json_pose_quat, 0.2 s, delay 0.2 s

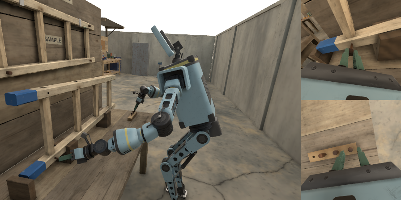R 519 -191 74, 36 7 -93, 18 -98 0, 38. L 473 753 93, 88 34 -34, 14 -85 -50, 14. Base. Camera -149 1295 620, 32 -91 -27, -94 -34 6
{"right": {"position": [0.519, -0.191, 0.074], "rotation": [0.017, -0.978, -0.088, -0.187], "gripper": 0.038}, "left": {"position": [0.473, 0.753, 0.093], "rotation": [0.258, -0.814, 0.078, -0.515], "gripper": 0.014}, "base": [0.000, 0.000, 0.000]}

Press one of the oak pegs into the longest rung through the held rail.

{"right": {"position": [0.523, -0.191, 0.064]}, "left": {"position": [0.484, 0.755, 0.092], "gripper": 0.000}}
